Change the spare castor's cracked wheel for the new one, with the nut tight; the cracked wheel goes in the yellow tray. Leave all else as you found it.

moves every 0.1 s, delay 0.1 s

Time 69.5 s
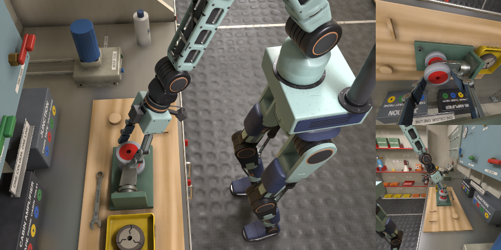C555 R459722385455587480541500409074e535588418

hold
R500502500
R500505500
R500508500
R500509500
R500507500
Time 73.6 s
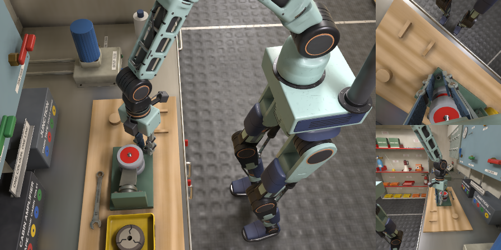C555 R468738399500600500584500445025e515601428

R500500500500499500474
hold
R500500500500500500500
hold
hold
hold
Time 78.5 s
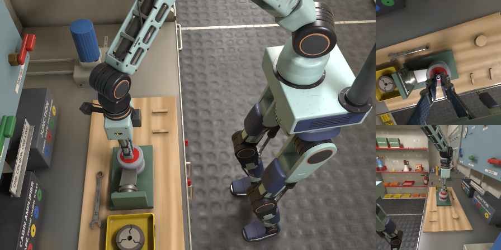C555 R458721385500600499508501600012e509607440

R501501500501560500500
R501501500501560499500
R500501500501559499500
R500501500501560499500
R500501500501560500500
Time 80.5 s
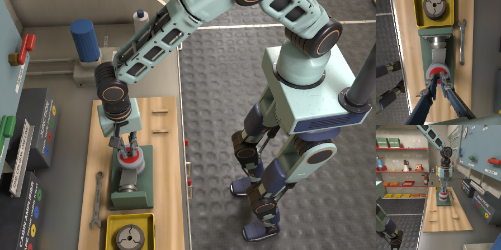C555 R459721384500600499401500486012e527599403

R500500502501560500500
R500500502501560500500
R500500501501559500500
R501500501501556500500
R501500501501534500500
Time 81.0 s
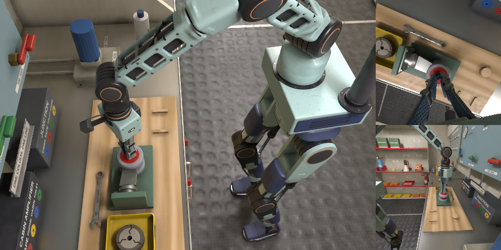C555 R458721384500600499445501583012e530602395

R501500501501512500500
hold
hold
R501500501501499499515
hold
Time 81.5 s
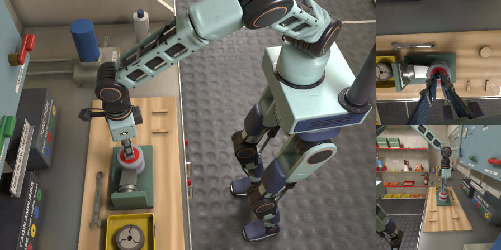C555 R458721384499600499473501596012e532603392

hold
R500500499
R500500499500496500500
R500500500500475500500
R500500500500453500500
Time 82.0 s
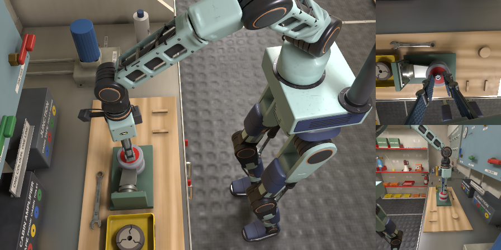C555 R458721385500600500470500596027e531603392

R500500500499442500500
R500500500499440500500
R500500500499441500500
R500500500499441500500
R500500500500440499500
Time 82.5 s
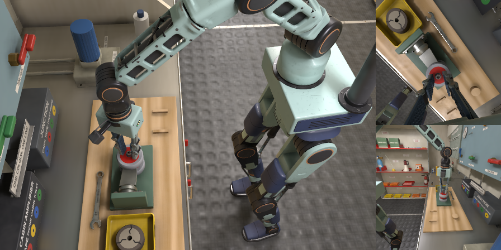C555 R459721385500600500403500526027e528600401

R500500500500441500500
R500500500499441500500
R500500500499440499500
R499500500499440499500
R500500500499440500500
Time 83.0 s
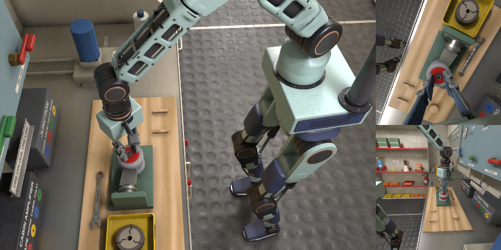C555 R459721385500600500435500424027e524599410

R500500500499441500500
R500500500499440500500
R500501500500441500500
R500500500500441500500
R500500500499440500500
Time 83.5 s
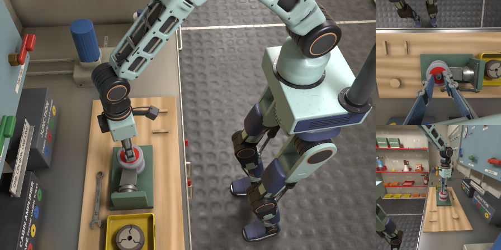C555 R458721385500600500541500409027e520599419

R500500500499441499500
R500500500500440499500
R500500499499441500500
R500500500499441500500
R500500501499441500500
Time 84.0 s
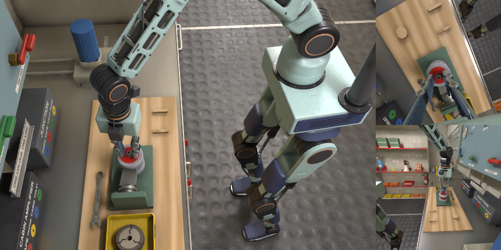C555 R458721385500600500600500497027e515601428

R500500500499441500500
R500500500499441500500
R500500500499440500500
R500500500499440500500
R500500500500441500500e491512518
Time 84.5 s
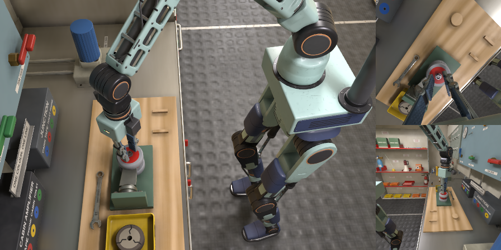C555 R458721385500600500546500589027e511605437

R500500500500445500473
R500500500499466500500
R500500500499488500500
hold
hold
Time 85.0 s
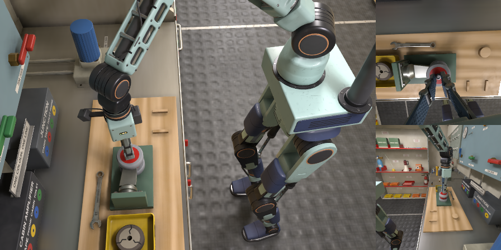C555 R458721385500600500472500596013e508609444

hold
hold
hold
R500500500500504500500
R500501500501525500500
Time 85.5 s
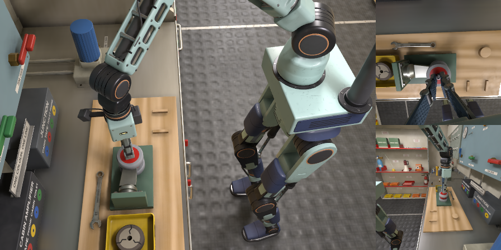C555 R458721385500600500473500596012e508609444

R500501500501547500500
R500501500501557500500
R500501500501559500500
R500501500501560500500
R500501500501559500500
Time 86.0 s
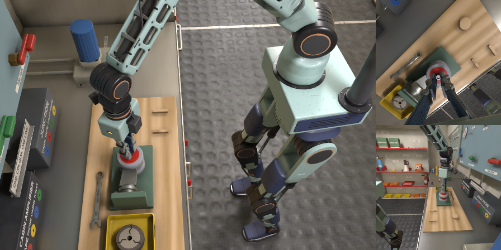C555 R458721385500600499551501586012e511605437

R500501499501559499500
R500501499501560499500
R500501499501560500500
R500501499501559500500
R499501499501559499500
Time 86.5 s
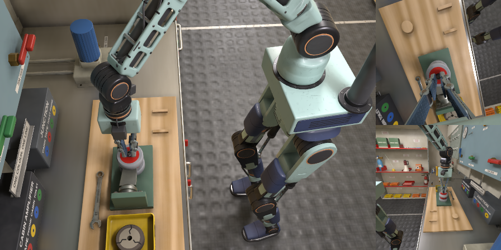C555 R458721385500600499600500491012e516601428

R499501499501560499500
R499501499501559500500
R499501500501559500500
R499501500502560500500
R499501500502560500500e506500484
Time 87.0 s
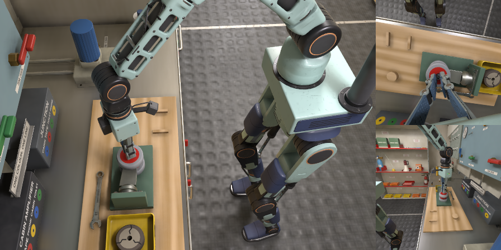C555 R459721385500600499536499407012e520599418

R499501500501559500500
R499501500501559501500
R499501500502559501500
R499501500501559500500
R499501501501559500500
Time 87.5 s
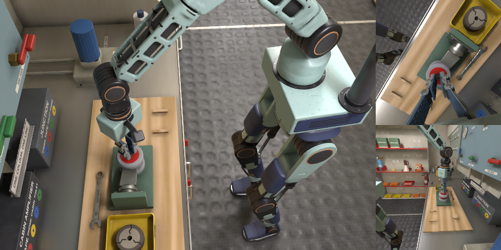C555 R459721385500600500431500428012e524599409

R499501501501559500500
R499501501502559500500
R499501501502560500500
R500501501501560500500
R500501501501560500500
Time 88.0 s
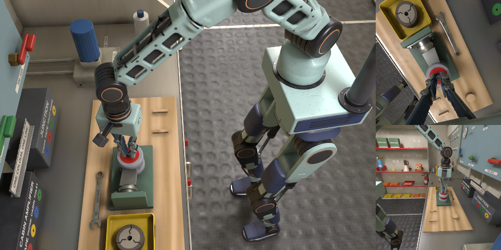C555 R458721384500600500405500530012e528600400

R500501501502559500500
R500501501502555500500
R500501500501535500500
R500501500501513500500
hold
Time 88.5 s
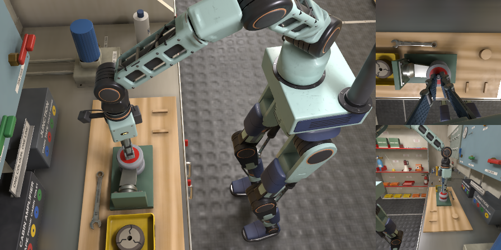C555 R458721384500600499471501596012e531603392

hold
R500501500500500500515
hold
hold
R500500500
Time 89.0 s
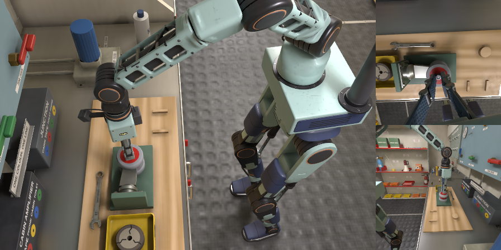C555 R458721384500600500473500596021e531604391

R500499500500495500500
R500500500500475500500
R500500501500453500500
R500500500499442500500
R500500500499441500500
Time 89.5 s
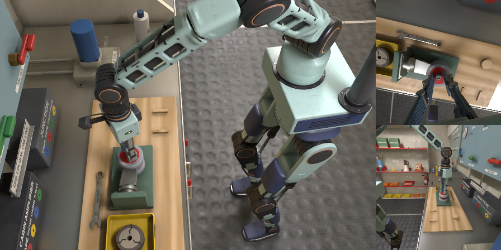C555 R458721385500600500440500580027e530602394

R500500500500441500500
R500500500499440500500
R500500500499440499500
R500500500499440499500
R500500499499441500500
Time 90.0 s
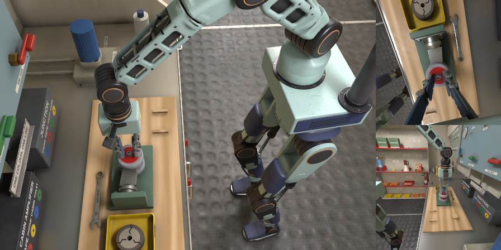C555 R458721385500600500402500481027e526600404

R500500500499440500500
R500499500500441500500
R500500500499441500500
R500500500499441500500
R500500501499441500500
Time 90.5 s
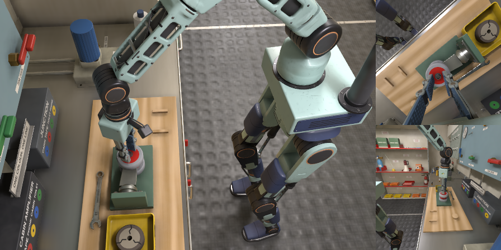C555 R458721385500600500475500403027e522599413

R500500500500440499500
R500501500500440499500
R500500499499440500500e490503521
R500500500499440500500
R500500501499441500500
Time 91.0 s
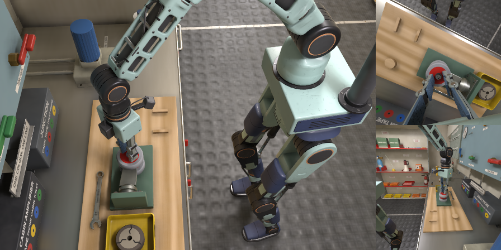C555 R458721385500600500577500436027e518600422

R500500500499441500500
R500500500499440500500
R500500500500440500500
R500500500500441500500
R500500499499442500500
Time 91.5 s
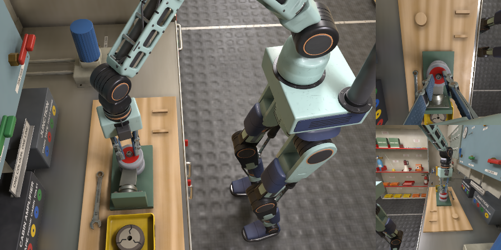C555 R458721385500600500591500541027e513603432

R500500500499440500500
R500500500499440500500
R500500500500440500500
R500500500500445500473
R500501500499466500500
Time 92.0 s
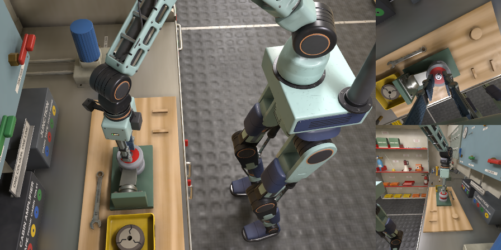C555 R458721385500600500502500600027e509608441

R500500500499488500500
hold
hold
hold
hold
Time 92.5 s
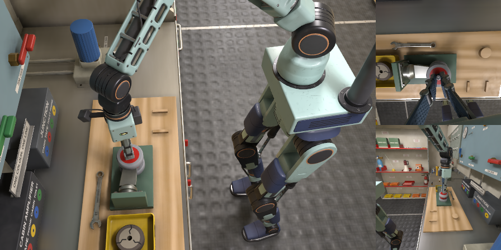C555 R458721385500600500472500596012e508609443

hold
R500500500500504500500
R501500500500525500500
R501500500501548500500
R501500500501558499500
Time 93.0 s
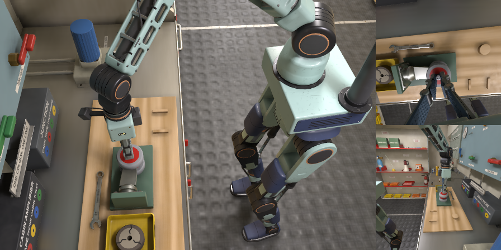C555 R458722385500600500488500599012e508608442

R501500500501560499500
R501500499501559500500
R501500499501559500500
R500500499501559499500
R500500499501559499500
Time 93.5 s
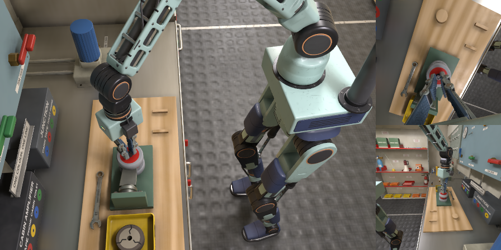C555 R458721385500600499583501555012e513603433

R500500499501559500500e507496484
R500500499501560500500
R500500499501560500500
R499500499501560500500
R499500499501559500500
